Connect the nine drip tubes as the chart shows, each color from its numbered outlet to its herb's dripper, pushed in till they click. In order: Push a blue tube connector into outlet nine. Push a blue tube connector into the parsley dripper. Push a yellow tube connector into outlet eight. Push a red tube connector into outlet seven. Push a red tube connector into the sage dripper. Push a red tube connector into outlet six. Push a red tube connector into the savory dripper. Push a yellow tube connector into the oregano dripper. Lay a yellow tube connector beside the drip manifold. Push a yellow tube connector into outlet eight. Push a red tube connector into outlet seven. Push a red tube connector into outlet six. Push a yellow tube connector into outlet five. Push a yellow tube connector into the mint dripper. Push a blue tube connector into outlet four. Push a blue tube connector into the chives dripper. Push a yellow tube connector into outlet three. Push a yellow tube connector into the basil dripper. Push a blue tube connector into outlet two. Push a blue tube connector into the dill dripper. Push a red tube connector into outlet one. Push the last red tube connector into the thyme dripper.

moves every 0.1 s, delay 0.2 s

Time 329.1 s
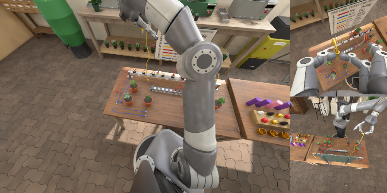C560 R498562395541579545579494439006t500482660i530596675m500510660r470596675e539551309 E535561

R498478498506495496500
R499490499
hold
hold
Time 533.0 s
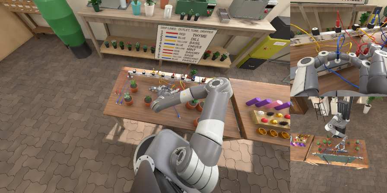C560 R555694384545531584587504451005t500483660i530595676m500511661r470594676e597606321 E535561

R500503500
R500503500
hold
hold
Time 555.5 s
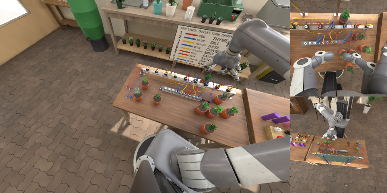C560 R614617364520596520590490458024t500475658i530625657m500523660r470625657e627558254 E535561

R499499501 B500500565
B500500569
B500500572
B500500575
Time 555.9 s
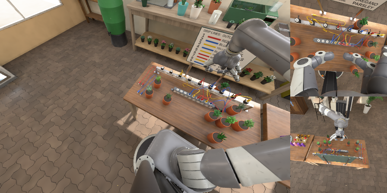C561 R614617364520596519590490458024t500475658i530625657m500523660r470625657e626558256 E535561

B500500577
B500500580
B500500582
B500500583
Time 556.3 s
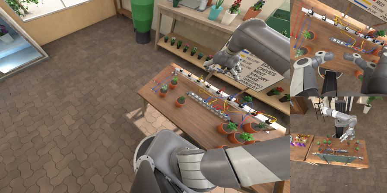C560 R614617364520596519590489458024t500475658i530625657m500523660r470625657e627558253 E535561

B500500584
B500500584
B500500584
B500500584
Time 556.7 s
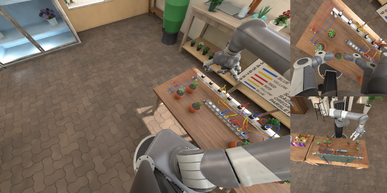C561 R614617364520596519590489458024t500475658i530625657m500523660r470625657e627558253 E535561

B500500582
B500500580
B500500579
B500500576
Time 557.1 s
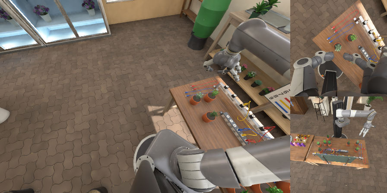C561 R614617364520596519590489458024t500475658i530625657m500523660r470625657e627558253 E535561

B500500572
B500500569
B500500565
B500500561
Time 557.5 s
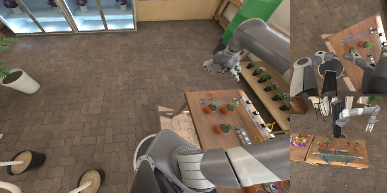C560 R614617364520596519590489458024t500475658i530625657m500523660r470625657e627558254 E535561

B500500556
B500500552
R501500499 B500500547
B500500541
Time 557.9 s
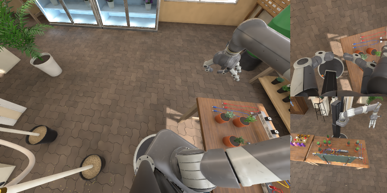C560 R614617364520596519590489458024t500475658i530625657m500523660r470625657e626558254 E535561

B500500534
B500501529
B500501523
B500501517
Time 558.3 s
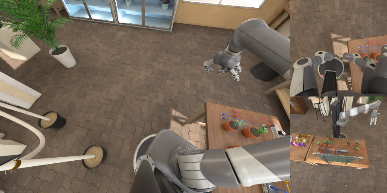C560 R614617364520596519590489458024t500475658i530625657m500523660r470625657e626558255 E535561

R501500499 B500501510
hold
B506501500
B516501499
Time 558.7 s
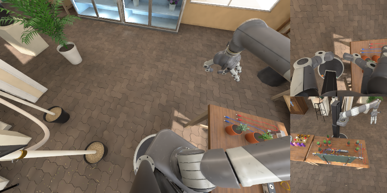C561 R614617364520596519590489458024t500475658i530625657m500523660r470625657e626558255 E535561

B528500498
B538500496
B547500497
B555500497
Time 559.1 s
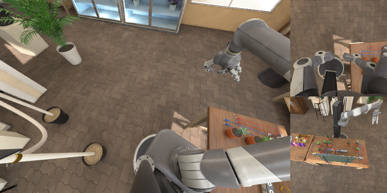C560 R614617364521596520590489458024t500475658i530625657m500523660r470625657e625558254 E535561

B561500497
B564500498
B565500498
R500500500 B563500498
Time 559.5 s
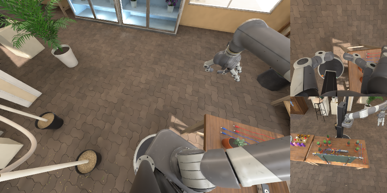C561 R614617364520596520590489458024t500475658i530625657m500523660r470625657e624558252 E535561

B560500499
B554500499
B547500499
B538500499
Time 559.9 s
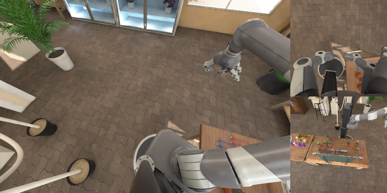C561 R614617364520596519590490458024t500475658i530625657m500523660r470625657e624558253 E535561

B527500499
B515500499
B505500499
B500500495
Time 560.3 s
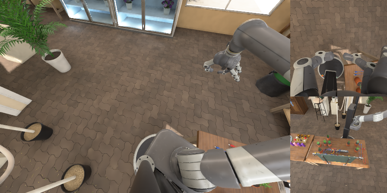C561 R614617364520596519590490458024t500475658i530625657m500523660r470625657e625558255 E535561

B499500488
B500500479
B500500471
R501500499 B500500462
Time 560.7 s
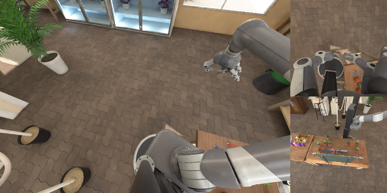C561 R614617364520596519590489458024t500475658i530625657m500523660r470625657e626558256 E535561

B500500455
B500500447
R501500500 B500500441
R501500499500501500500 B500500436
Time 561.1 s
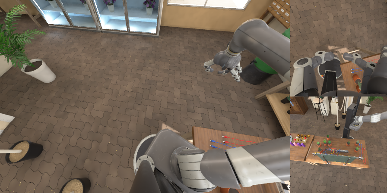C561 R615617364520596519590489458024t500475658i530625657m500523660r470625657e626558255 E535561

B500500431
B500500426
B500500423
B501500421
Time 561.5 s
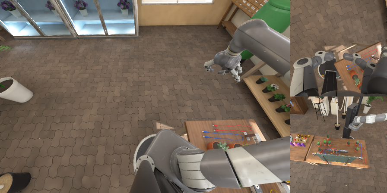C561 R615617364521596519590489457024t500475658i530625657m500523660r470625657e625558258 E535561

R500499500 B501500419
B500500417
B500500418
B500500420
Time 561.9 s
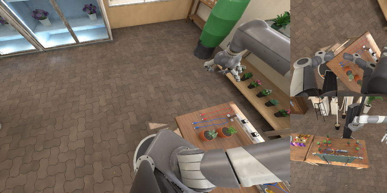C561 R615617364520596519590489457024t500475658i530625657m500523660r470625657e625558258 E535561

B500500421
B500500424
B501500428
B501500432
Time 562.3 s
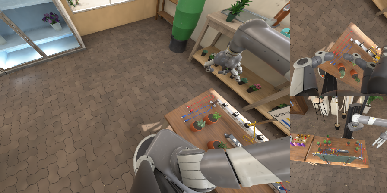C560 R615617364520596519590490457024t500475658i530625657m500523660r470625657e626558255 E535561

B500500437
R499500500 B500500443
B500500449
B500500456
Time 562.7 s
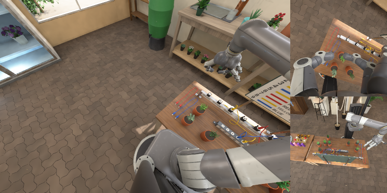C560 R615617364520596519590490457024t500475658i530625657m500523660r470625657e625558257 E535561

B500500464
B500500472
R499500501 B500500480
B500500488
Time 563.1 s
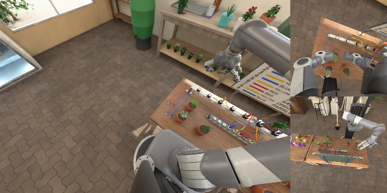C560 R615617364520596519590490457024t500475658i530625657m500523660r470625657e625558256 E535561

R499500501
R499500500
hold
R500500500500499500500
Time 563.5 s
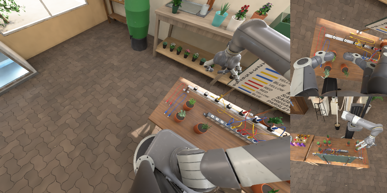C560 R614617364520596519590490457024t500475658i530625657m500523660r470625657e626558256 E535561

hold
hold
R501502502499498500500
R504506504497496500500
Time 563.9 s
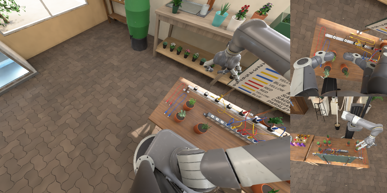C560 R614617364520596519590489458024t500475658i530625657m500523660r470625657e626558256 E535561

R507510508494493501500
R509513511492490501500
R510516512490488500500
R510517512490488499500
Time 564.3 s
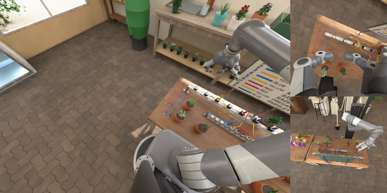C560 R616620367518597515593488466024t500475658i530625657m500523660r470625657e627560259 E535561

R510516513491488499500
R511516513491488499500
R511516513491488498500e497517528
R510517513491488497500e496518528
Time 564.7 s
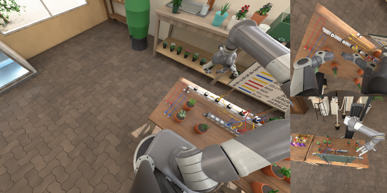C560 R621628372517599503598484487024t500475658i530625657m500523660r470625657e627567271 E535561

R511517512491488497500e495517526
R514518511491488497500
R516519510492488498500
R517521510492487499500
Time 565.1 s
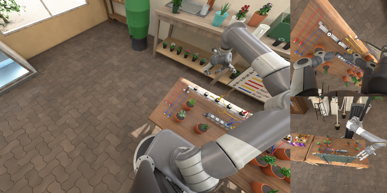C560 R626635377520598492598481508024t500475658i530625657m500523660r470625657e625574283 E535561

R517521510492487498500
R517521509492487498500
R517520509492487497500
R518521509492488497500e493525519
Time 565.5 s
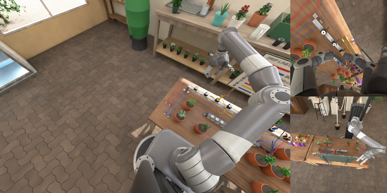C561 R635646382525595483593482532024t500475658i530625657m500523660r470625657e622585295 E535561

R519523507492488497500
R521527503493489498500
R525531497494491499500
R528537492493493500500
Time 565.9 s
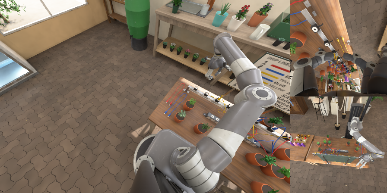C561 R642654384530592476586484549024t500475658i530625657m500523660r470625657e619593301 E535561

R530541489493494501500e505532500
R530542488494495501500
R529542486494496501500
R526542486495496501500
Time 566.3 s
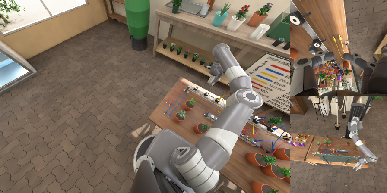C561 R656673380531590469580493560024t500475658i530625657m500523660r470625657e620609304 E535561

R522542488497497501500
R518540488498499501500
R514538489499500501500
R511535492500500501500e501522495
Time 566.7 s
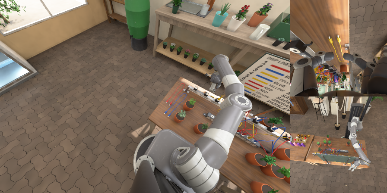C560 R665690375531588464578499563024t500475658i530625657m500523660r470625657e620618304 E535561

R507526495
R504517497
R502507499
hold
